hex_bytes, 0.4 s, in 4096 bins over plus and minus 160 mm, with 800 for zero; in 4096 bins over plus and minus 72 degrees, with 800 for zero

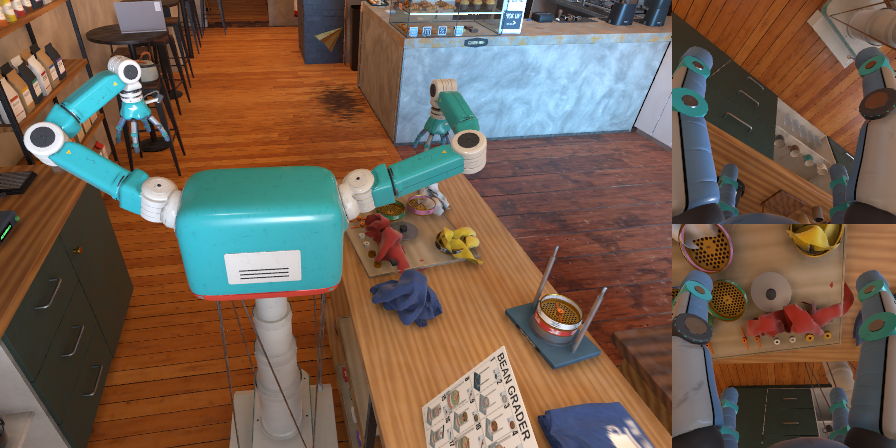R 349 691 1386, 0 100 0, -60 0 -80, 126, tips 0 -73 124, 73 0 123, 0 73 123, -73 0 123. L -592 611 1277, 0 100 0, 99 0 11, 126, tips 0 73 123, 73 0 123, 0 -73 123, -73 0 123. Base. Camera 1073, 1 59 81, 100 -2 0

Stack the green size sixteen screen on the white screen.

6BD7869AC8008017B0000800800800800800800800800800800800800800800800800800800000800800800800800800800800800800800800800800800
